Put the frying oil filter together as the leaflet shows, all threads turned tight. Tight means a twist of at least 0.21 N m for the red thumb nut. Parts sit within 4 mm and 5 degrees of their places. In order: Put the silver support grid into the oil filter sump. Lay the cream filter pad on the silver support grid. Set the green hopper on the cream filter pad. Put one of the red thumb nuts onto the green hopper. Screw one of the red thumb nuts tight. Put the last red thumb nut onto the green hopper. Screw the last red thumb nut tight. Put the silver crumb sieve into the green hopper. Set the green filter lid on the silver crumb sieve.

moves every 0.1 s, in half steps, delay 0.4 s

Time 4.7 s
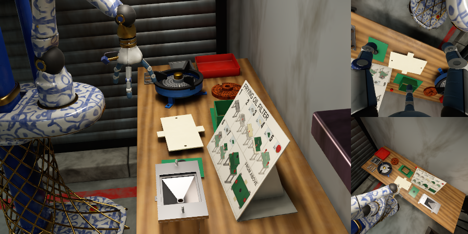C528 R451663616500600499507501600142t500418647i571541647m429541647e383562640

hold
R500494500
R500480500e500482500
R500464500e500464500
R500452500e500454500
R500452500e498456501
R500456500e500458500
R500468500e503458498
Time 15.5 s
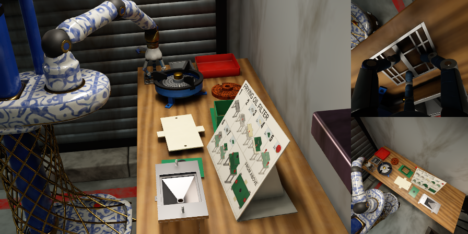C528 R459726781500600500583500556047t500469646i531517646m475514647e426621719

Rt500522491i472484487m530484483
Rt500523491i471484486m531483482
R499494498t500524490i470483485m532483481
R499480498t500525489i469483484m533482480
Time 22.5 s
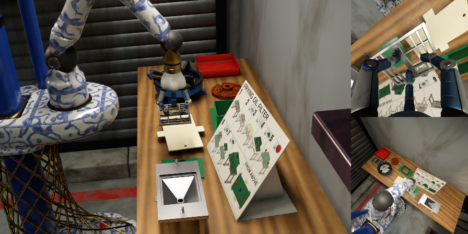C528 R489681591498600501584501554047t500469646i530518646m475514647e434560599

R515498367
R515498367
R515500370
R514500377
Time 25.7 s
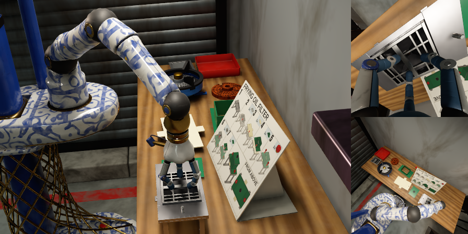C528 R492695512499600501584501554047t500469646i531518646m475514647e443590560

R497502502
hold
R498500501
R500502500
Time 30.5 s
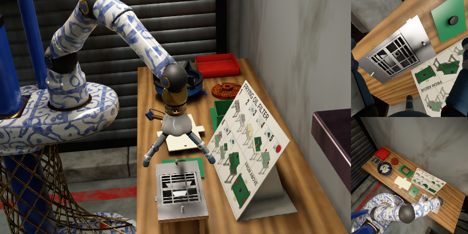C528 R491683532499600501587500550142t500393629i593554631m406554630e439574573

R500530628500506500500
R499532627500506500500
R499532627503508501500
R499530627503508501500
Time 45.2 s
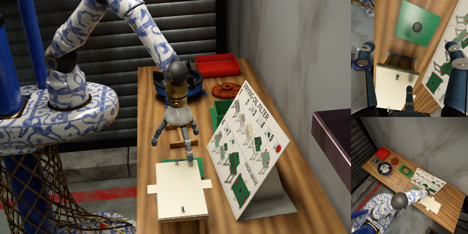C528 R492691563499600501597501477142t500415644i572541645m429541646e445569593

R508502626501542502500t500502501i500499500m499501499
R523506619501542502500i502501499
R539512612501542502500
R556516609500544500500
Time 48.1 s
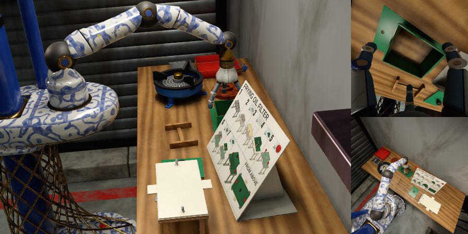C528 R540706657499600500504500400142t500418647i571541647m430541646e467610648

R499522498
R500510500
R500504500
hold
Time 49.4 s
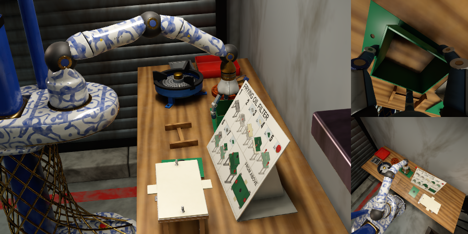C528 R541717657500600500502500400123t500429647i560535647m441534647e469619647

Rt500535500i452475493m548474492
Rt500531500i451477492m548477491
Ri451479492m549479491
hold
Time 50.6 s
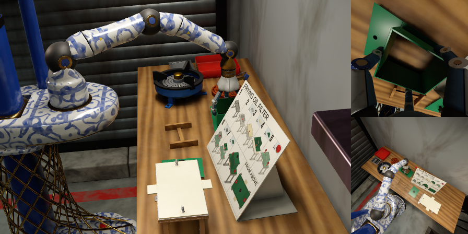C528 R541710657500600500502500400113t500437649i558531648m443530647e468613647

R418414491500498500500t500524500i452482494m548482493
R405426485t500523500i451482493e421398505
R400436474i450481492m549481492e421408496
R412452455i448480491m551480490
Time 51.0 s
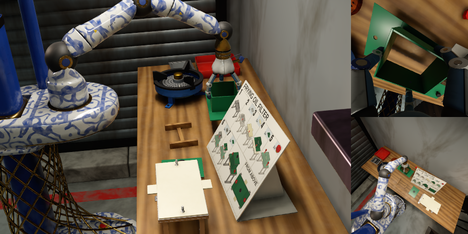C528 R533690656500600500502500400113t500437649i558531648m443531647e459593648

R428464431498498504500
R449476407
R461484388i449481492m551482491
R471492375498498501500
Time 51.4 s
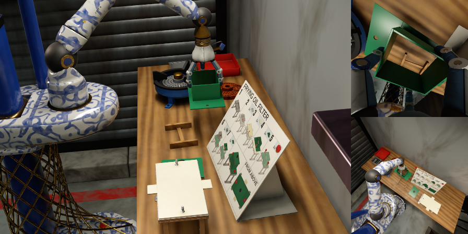C528 R513677651501600501503501400113t500438649i558532648m443531647e443573646

R479496368
R480496367t500521500i449482492m552481490
R480496367500500500500
R478498366
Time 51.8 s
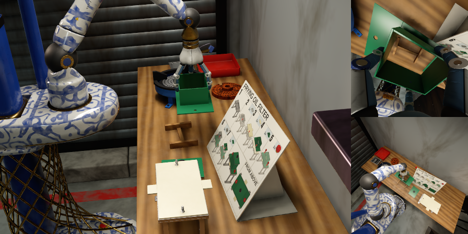C528 R504674628500600501504501400113t500438649i558532648m443532647e438565636

R480498370t500520500i449483492m551483491
R480496370498498501500
R481496369
R481496369
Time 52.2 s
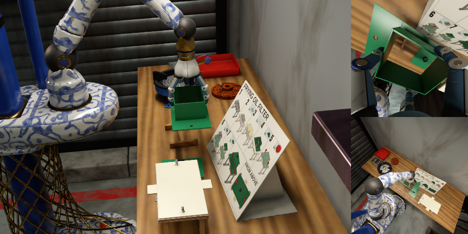C528 R499674600500600501505501400113t500438649i558532648m443532647e439563624

R479498368
R480496370500498500500t500518500i449484492m551484491
R479496368
R480498367
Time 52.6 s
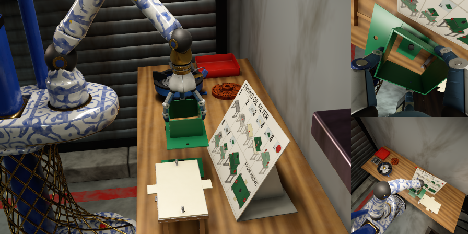C528 R495674572499600501506501400113t500438649i558532648m443532647e443564612

R481498371
R482496378
R481496388t500516500i448485492m552485491
R484498407497498499500
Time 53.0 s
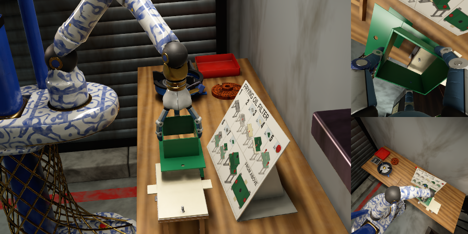C528 R491674544499600502507502400113t500438649i558533648m443532647e447570597

R489498427
R493496450
R495496473t500515501i448486492m552486491
R497496488t500514501
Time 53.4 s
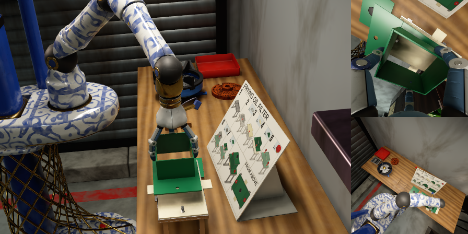C528 R487674520498600502507502400113t500438649i558533648m443532647e449578582

hold
hold
Ri447486492m553486491
hold
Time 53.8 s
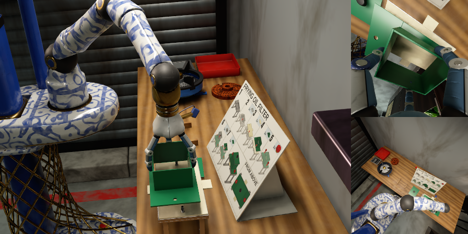C528 R485674512498600501508501400113t500438649i558533648m443532647e449581577

Ri446486491m554486490
hold
Ri445486491
Rm555486490
Rt500513501
R501498502
R511502503i445487491
R522508505502502499500
R524512504
R516514504
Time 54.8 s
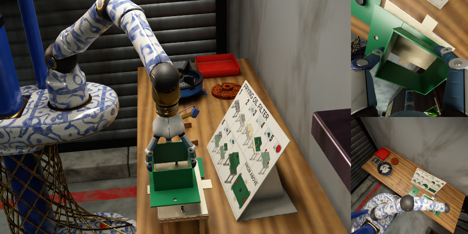C528 R486674512498600501508501400113t500438649i558533648m443533647e449581577

R508516502499500498500
R504516502
R500512500
R500506500
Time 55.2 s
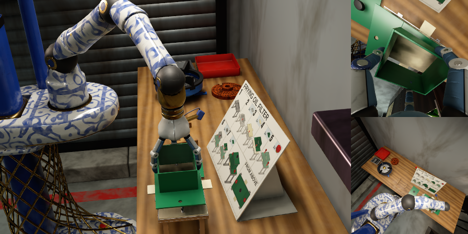C528 R490677513499600502507502400113t500438649i558533648m443533647e451584577

R498500501
R498498504i445486491
R497498502
R498498497500502500500
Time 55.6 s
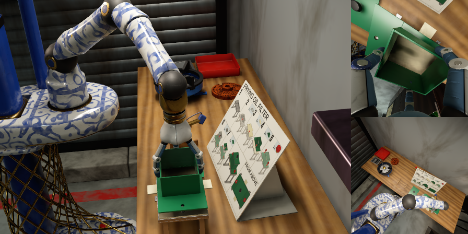C528 R490680513499600502507502400113t500438649i558533648m443533647e452585576

hold
R502498496500498500500
R503498498500500500500
R503498501
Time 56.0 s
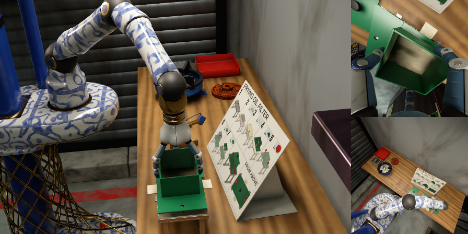C528 R490681514499600502507502400113t500438649i558533648m443533647e452585576

R502498503
R503500505497498499500
R499500503
R498502501499502498500t501512500i444486491
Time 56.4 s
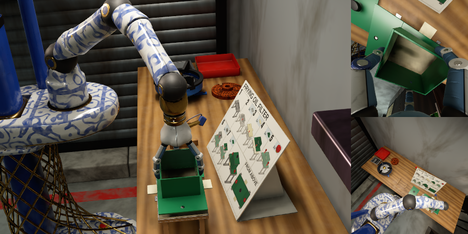C528 R491681513499600502506502400113t500438649i558533648m443533647e452586576

hold
hold
R500496500500500500500
hold
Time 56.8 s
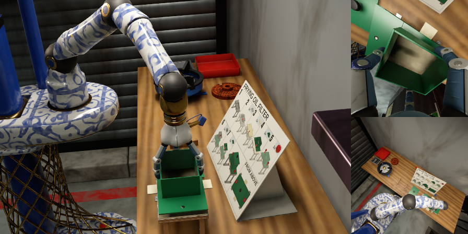C528 R490682513499600501507502400114t500438649i558534648m443533647e452586576

hold
R500502500
R500508500
R500510500
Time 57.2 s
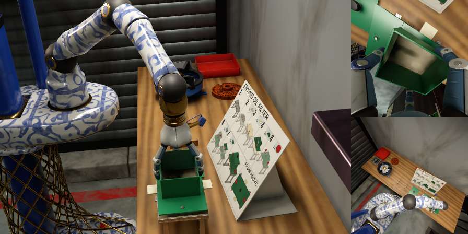C528 R490682513499600502507502400113t500439649i558534648m443533647e452586576

R500508500
hold
hold
hold
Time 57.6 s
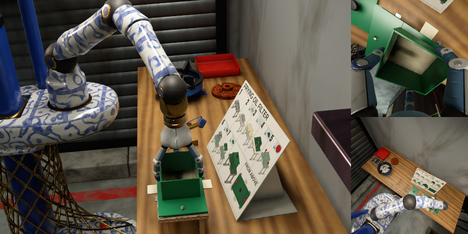C528 R490683513499600502507502400113t500439649i558534648m443533647e453586576

R501500502t500506501i470490500m529489500
Rt500501500i500500501m500500501
R500500500t500499500i501501500m499501500
Rt500499500i501501500m499501500
Rt500498500i501501500m500501500
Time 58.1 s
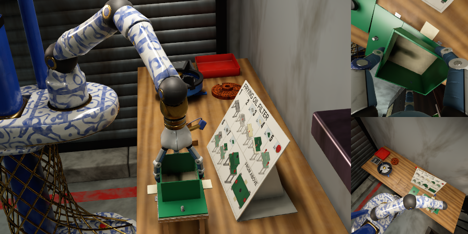C528 R490684513499600501507501400114t500439649i558534648m443533647e453587576

Rt500497500i501501500m499501500
Rt500489499i508505500m493505500
Rt500489498i508505499m492505499
Rt500491498i505503499m495503499
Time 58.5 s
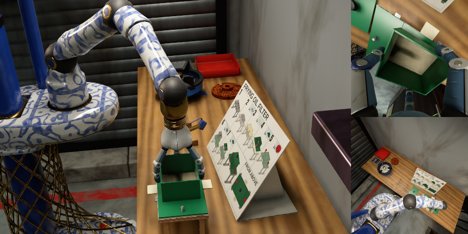C528 R491685513499600502506502400119t500436649i561535648m440534647e453587575

Ri500500499
hold
Rt500499500
hold
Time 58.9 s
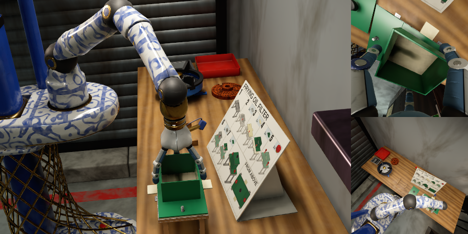C528 R490685513499600502506502400138t500425647i568539647m433539647e453587575

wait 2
R500480500
R498460501t500502500i497499500m503498500
R494446506t500508500i493496500m508496500
R490442511t500511500i490494500m511494500
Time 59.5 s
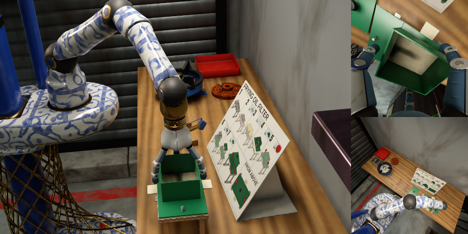C528 R490685513499600502506502400138t500423647i567539647m433539646e453587575

R478452522t500510500i490494500m510494500
R469468533t500507500i490494500m510494500
R470480532t500505500i490494500m510494500
R480488521t500504499i490494500m510494500
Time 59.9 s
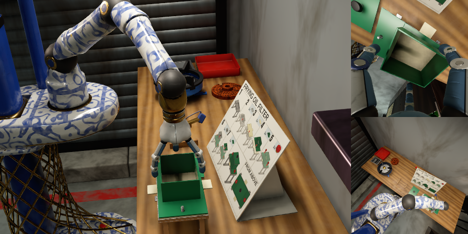C528 R490676514500600502506502400127t500428647i562536647m439536647e450581578

R491496508t500506499i490494500m510494500
Rt500507500i490494500m510494500
Rt500509500i490494500m510494500
Rt500509500i490494500m510494500
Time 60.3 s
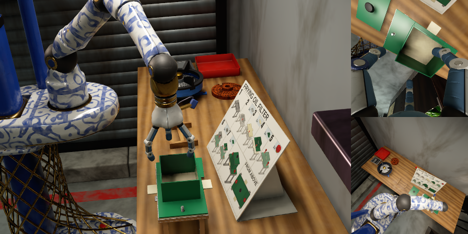C528 R484670520500600501506501400102t500438647i550529647m451529647e446574583

Rt500509500i489494500m510494500
Rt500510500i489494500m510494500
Rt500512500i495498500m504497500
Rt500512500i495497500m504497500
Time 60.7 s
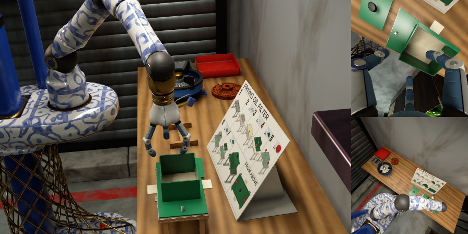C528 R483669521500600502506502400082t500445647i540523647m461523647e446574584

Rt500512500m503499500 B501500500
Rt500504499i492495498m508496498 B505500500
Rt500501500i499499500m501500500 B513500500
Rt500501500i499500500m501500500 B522500500
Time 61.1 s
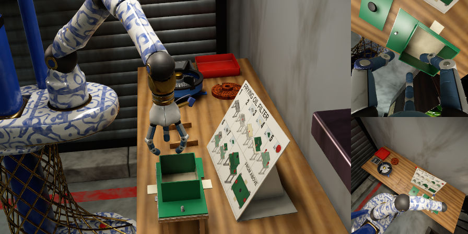C528 R484669521499600502506502400055t500460647i529517647m471516647e446574583

R503500501t500510498i491495497m509495497 B529501500
Rt500502500i502501500m499501500 B535501500
Rt500501501 B539501500
Rt500498501m494503502 B541500499
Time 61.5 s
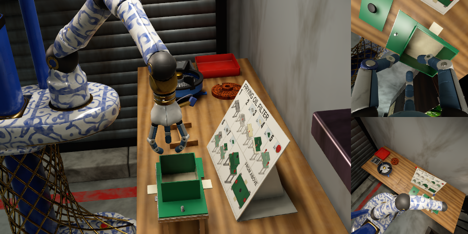C528 R487669521500600502506502400044t500466646i524514646m476514646e451574584

B542500499
B541500500
B537501500
B533501500
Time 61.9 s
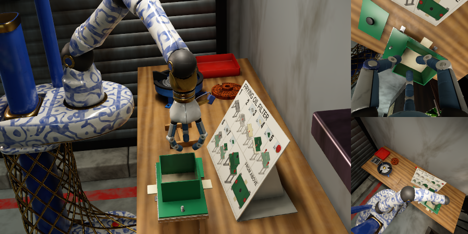C528 R502669522499600502506502400041t500470647i524514646m476514646e467574585

B527501500
B519500500
B511500500
hold
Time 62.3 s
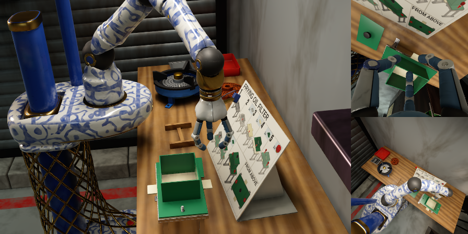C528 R517669523499600502506502400044t500470646i526515646m474515647e479574586

hold
hold
hold
hold
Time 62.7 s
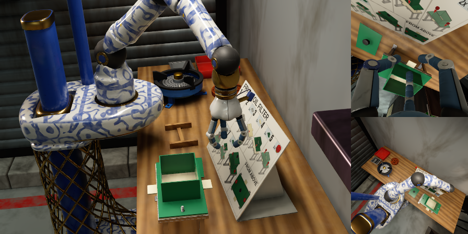C528 R526669524499600502506502400044t500470646i526515646m474515647e488574587

R505496516500496500500
R513490537500490500500
R524482563500484500500
R532476584500478500500
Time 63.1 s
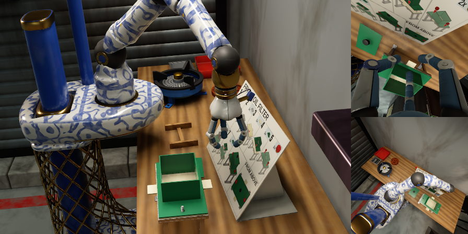C528 R526669524499600502506502400044t500470646i526515646m474515647e488574587

R538470601500472500500
R542468612500470500500
R544468619500470500500
R543468617500470500500
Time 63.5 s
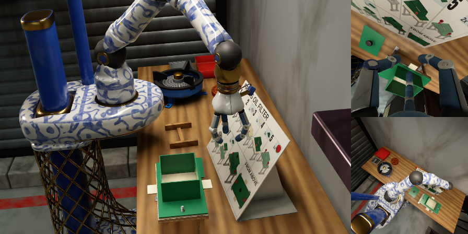C528 R530667534499600502515502401044t500470646i526515646m474515647e487569595

R543468617500468500500
R544468619503468501500
R544468616503468501500
R544468616502468499500
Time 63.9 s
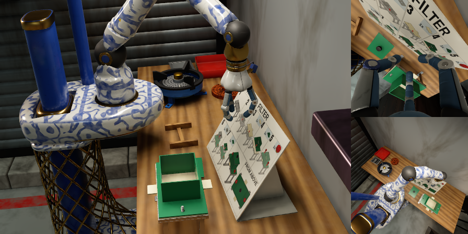C528 R539660558500600501536501407044t500470646i526515646m474515647e482563607

R544466616500468500500
R543468617500470500500
R543470614502470499500
R543474614502468499500
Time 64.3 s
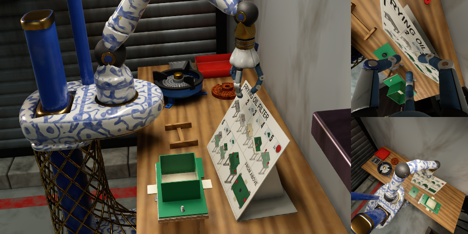C528 R548653582499600501557501418044t500470646i526515646m474515647e480561615

R542488601502468499500
R542506589502468499500
R539530572502470499500
R537552557500470500500
